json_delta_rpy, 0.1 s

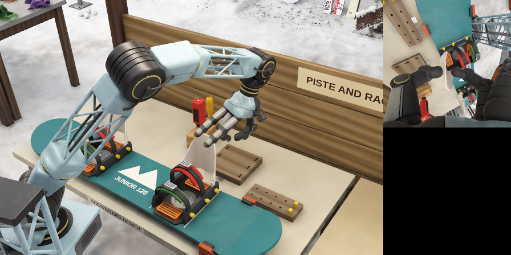R 534 -434 300, -23 25 -94, -74 59 33, 17, tips 0 -21 158, 30 125 157, 0 19 160, -30 125 157. Base. Camera -652 -810 1239, 75 33 -58, 36 -93 -6

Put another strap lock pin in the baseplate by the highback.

{"arm": {"position": {"x": 3.7, "y": -23.1, "z": -14.1}, "rotation": {"roll": 1.5, "pitch": -4.1, "yaw": -5.5}}}
